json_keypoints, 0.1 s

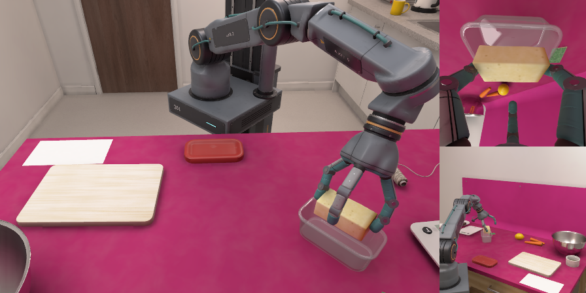R 384 645 118, 48 -1 -87, 45 86 24, 103, tips 0 -66 146, 52 31 146, -45 26 147. Camera 820 740 541, -60 -55 -58, -67 74 0
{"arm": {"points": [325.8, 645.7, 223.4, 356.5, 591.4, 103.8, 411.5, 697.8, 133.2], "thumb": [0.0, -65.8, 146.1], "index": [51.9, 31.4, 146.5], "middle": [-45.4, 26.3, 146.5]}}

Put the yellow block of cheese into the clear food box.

{"arm": {"points": [326.6, 644.8, 214.4, 361.1, 597.2, 96.6, 408.4, 690.9, 122.3], "thumb": [0.0, -61.7, 146.4], "index": [47.7, 26.5, 146.6], "middle": [-45.3, 26.1, 146.5]}}
